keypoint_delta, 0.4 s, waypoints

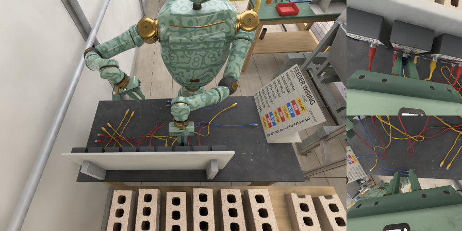R -212 655 493, 35 94 1, -94 35 -5, 26. L -10 772 289, 1 88 -47, -100 1 1, 13. Base. Camera 969, -6 86 51, 100 7 0

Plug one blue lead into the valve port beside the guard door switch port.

R500500500 L501500486512500499486501499 B500500500
